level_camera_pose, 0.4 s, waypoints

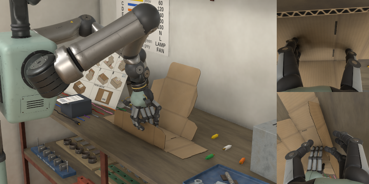R 33 651 1694, 22 97 8, -91 23 -34, 60, tips 0 -36 145, 23 35 147, 0 42 148, -23 9 141. L 16 723 1863, 5 100 1, -49 1 87, 126, tips 0 76 145, 23 -74 147, 0 -74 146, -23 -74 146. Base. Camera 1591, 0 30 96, 100 1 0
R508663673522597508409523466060t500500500i500500500m500500500r500500500 L504681716505600501451501587126t500500500i500500500m500500500r500500500 B500500500

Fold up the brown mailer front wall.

R510662674519598507408520466052m500492499r500509504 L503685716504600503453499588117t500488504i500519506m500501500
